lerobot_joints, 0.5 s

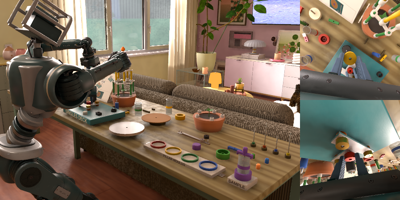R joints 104 -7 -110 98 -118 47 -108, 396 205 80, 38 48 -79, -78 63 1, 27. L joints 121 54 -107 105 -84 88 69, 481 274 212, 24 9 -97, 35 -94 0, 31. Torso joints 276. Base. Camera -532 -1308 562, 66 70 -26, 73 -69 0
{"right_j1.pos": 103.8, "right_j2.pos": -7.0, "right_j3.pos": -110.1, "right_j4.pos": 98.3, "right_j5.pos": -118.0, "right_j6.pos": 47.1, "right_j7.pos": -107.9, "right_grip.pos": 24, "left_j1.pos": 121.0, "left_j2.pos": 54.2, "left_j3.pos": -107.0, "left_j4.pos": 105.4, "left_j5.pos": -84.2, "left_j6.pos": 88.5, "left_j7.pos": 69.1, "left_grip.pos": 28, "t1.pos": 276.5, "forward.pos": 0.0, "left.pos": 0.0, "turn_left.pos": 0.0}

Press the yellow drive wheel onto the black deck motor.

{"right_j1.pos": 102.8, "right_j2.pos": -7.4, "right_j3.pos": -110.9, "right_j4.pos": 97.9, "right_j5.pos": -119.3, "right_j6.pos": 46.7, "right_j7.pos": -107.3, "right_grip.pos": 17, "left_j1.pos": 121.0, "left_j2.pos": 54.2, "left_j3.pos": -107.0, "left_j4.pos": 105.3, "left_j5.pos": -84.2, "left_j6.pos": 88.4, "left_j7.pos": 69.0, "left_grip.pos": 20, "t1.pos": 276.5, "forward.pos": -0.2, "left.pos": -0.2, "turn_left.pos": 0.0}
